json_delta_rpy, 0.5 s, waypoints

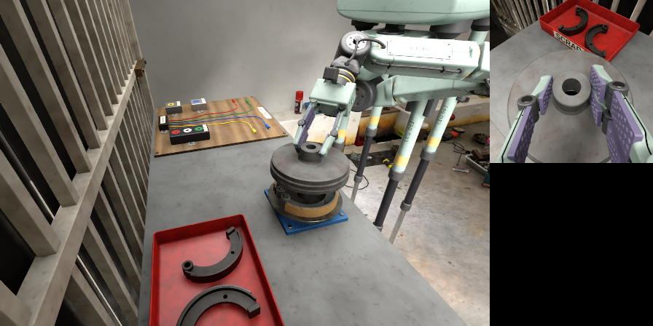R 659 181 160, 74 31 -60, 39 -92 0, 42. Base. Camera 1025 495 427, -44 -70 -55, -83 55 -3

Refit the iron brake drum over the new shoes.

{"arm": {"position": {"x": -1.2, "y": -0.8, "z": -12.0}, "rotation": {"roll": -0.2, "pitch": -0.3, "yaw": -0.3}, "grip": 0.27}, "base": {"forward": 0.0, "left": -0.1, "turn_left": 0.0}}
